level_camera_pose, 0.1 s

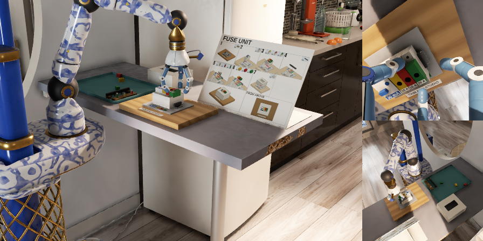R -8 507 1606, 2 100 -2, -21 -1 -98, 63, tips 0 -40 146, 34 20 146, -34 20 146. Base. Camera 614, 0 37 93, 100 -1 0
R498627651502600498479499402063t500500500i500500500m500500500 B500500500

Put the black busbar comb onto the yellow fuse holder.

R493622655501600498488499401067t500497500i504502500m497501500
